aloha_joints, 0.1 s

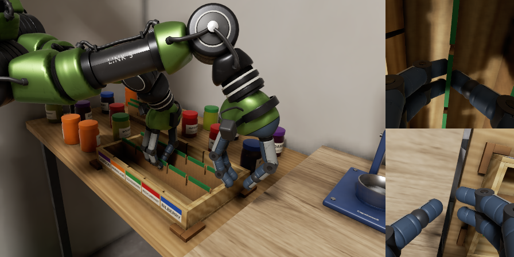R joints 44 -13 121 -19 -73 -151, 311 -492 139, 0 0 -100, -29 96 0, 13, tips 0 -16 145, 12 15 147, -12 15 146. L joints -66 21 69 -32 -76 -110, 336 -246 59, -10 0 -99, 99 0 -10, 0, tips 0 7 144, 12 -8 146, -12 -8 146. Torso joints 785. Base. Camera -22 -689 380, 67 63 -38, 70 -71 5
[-1.153, 0.362, 1.198, -0.560, -1.332, -1.913, 0.00, 0.000, 0.007, 0.144, 0.012, -0.008, 0.146, -0.012, -0.008, 0.146, 0.770, -0.222, 2.109, -0.331, -1.270, -2.635, 0.11, 0.000, -0.016, 0.145, 0.012, 0.015, 0.147, -0.012, 0.015, 0.146, 0.785, 0.000, 0.000, 0.000]

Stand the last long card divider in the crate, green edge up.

[-1.151, 0.360, 1.190, -0.561, -1.322, -1.908, 0.00, 0.000, -0.016, 0.131, 0.012, 0.015, 0.133, -0.012, 0.015, 0.133, 0.768, -0.223, 2.110, -0.333, -1.271, -2.634, 0.11, 0.000, -0.016, 0.145, 0.012, 0.015, 0.147, -0.012, 0.015, 0.147, 0.785, 0.000, 0.000, 0.000]
